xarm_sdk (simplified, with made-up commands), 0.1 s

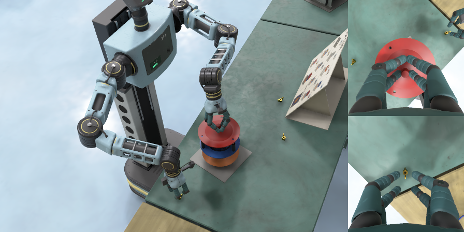R 456 -409 865, 0 0 -100, 92 -40 0, 22, tips 18 -19 131, 19 19 131, -19 19 131, -19 -19 131. L 500 -151 1011, 25 -23 -94, -68 -73 0, 0, tips 19 8 131, 19 -6 130, -19 -17 131, -19 13 131. Base. Camera 1097 -1034 2292, -46 49 -74, 81 57 -13
right.set_servo_cartesian([455.6, -408.5, 864.6, -179.9, -0.2, 66.2])
right.set_gripper_position(168)
right.move_thumb(18.5, -19.1, 131.3)
right.move_index(18.6, 19.2, 130.9)
right.move_middle(-18.6, 19.4, 131.1)
right.move_ring(-18.6, -19.1, 131.2)
left.set_servo_cartesian([499.9, -150.8, 1010.9, 179.9, -19.9, -43.1])
left.set_gripper_position(0)
left.move_thumb(18.7, 7.6, 130.6)
left.move_index(18.6, -5.7, 130.4)
left.move_middle(-18.6, -16.6, 130.8)
left.move_ring(-18.6, 13.2, 131.0)
base.move(0.0, 0.0, 0.0)

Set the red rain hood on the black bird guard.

right.set_servo_cartesian([455.5, -408.1, 865.0, -179.9, -0.1, 66.2])
right.set_gripper_position(165)
right.move_thumb(18.5, -19.0, 131.3)
right.move_index(18.6, 18.5, 131.1)
right.move_middle(-18.6, 20.0, 131.2)
right.move_ring(-18.6, -19.9, 131.3)
left.set_servo_cartesian([502.4, -154.9, 1010.2, 179.9, -20.3, -43.0])
left.move_thumb(18.7, 6.3, 129.3)
left.move_index(18.6, -2.2, 129.1)
left.move_middle(-18.6, -11.5, 129.0)
left.move_ring(-18.6, 8.1, 129.0)
